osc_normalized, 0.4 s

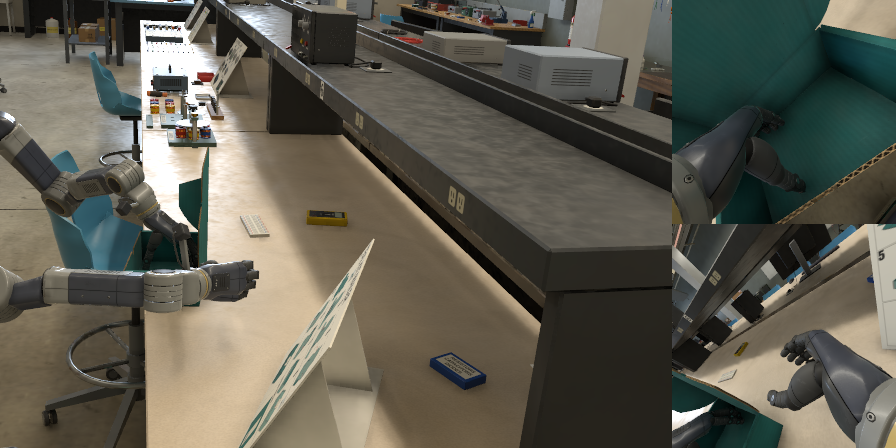R 576 -350 1013, 18 95 -26, 98 -18 -1, 58, tips 15 10 124, 21 83 125, 4 83 125, -12 83 122, -27 86 109. L 497 -76 899, -4 2 -100, -93 36 4, 94, tips 15 8 124, 21 -101 126, 4 -101 125, -12 -101 121, -28 -99 105. Base. Camera 279 -1758 1623, 33 88 -33, 94 -33 7

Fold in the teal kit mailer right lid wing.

[-0.101, 0.303, -0.001, -0.024, -0.109, 0.154, -0.20, 0.000, 0.000, 0.000, 0.000, 0.000, 0.000, 0.000, 0.000, 0.000, 0.000, 0.000, 0.000, 0.000, 0.000, 0.000, 0.000, 0.000, 0.000, 0.000, 0.000, 0.000, -0.95, 0.000, 0.000, 0.000, 0.000, 0.000, 0.000, 0.000, 0.000, 0.000, 0.000, 0.000, 0.000, 0.000, 0.000, 0.000, 0.000, 0.000, 0.000]
